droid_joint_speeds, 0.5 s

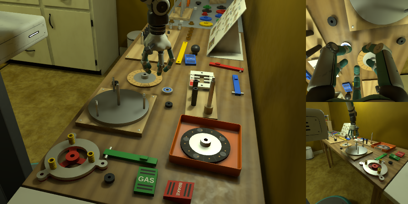R joints -34 47 90 0 43 -87, 551 333 109, 0 0 -100, -52 85 0, 54, tips 0 -35 146, 33 -11 147, 21 29 147, -20 28 147, -33 -11 146. Torso joints 754. Camera 787 -616 613, -21 80 -56, 96 27 2

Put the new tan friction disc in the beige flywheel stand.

[-0.33, 0.11, -0.01, 0.00, -0.10, 0.33, 0.66, 0.000, 0.000, 0.000, 0.000, 0.000, 0.000, 0.000, 0.000, 0.000, 0.000, 0.000, 0.000, 0.000, 0.000, 0.000, 0.000]
